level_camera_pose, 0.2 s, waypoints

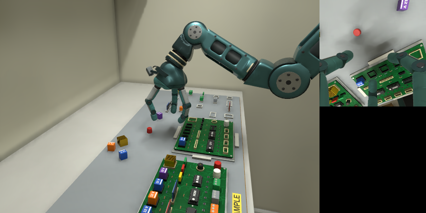R 32 305 674, 1 100 0, 97 -1 25, 71, tips 0 -50 153, 35 20 153, -36 21 153. Base. Camera 388, 0 38 92, 100 0 0
R508576418501600500597499525071t500500500i500500500m500500500 B500500500

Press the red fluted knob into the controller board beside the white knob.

R502577420500600500597500525050t500512500i489494500m511493500
